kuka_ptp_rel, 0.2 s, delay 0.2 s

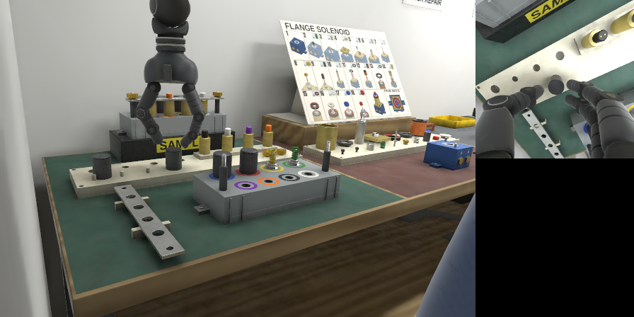R joints 125 1 -128 95 -50 31 -57, 754 120 97, 0 0 -100, -50 -87 0, 40, tips 0 -32 176, 15 31 178, -15 30 178. Torso joints 605. Base. Camera 55 386 268, 81 -51 -28, -52 -85 4

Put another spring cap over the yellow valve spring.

PTP_REL {A1 -0.95, A2 -0.15, A3 -0.28, A4 -0.08, A5 0.26, A6 -0.93, A7 0.06}
GRIP(40.4)
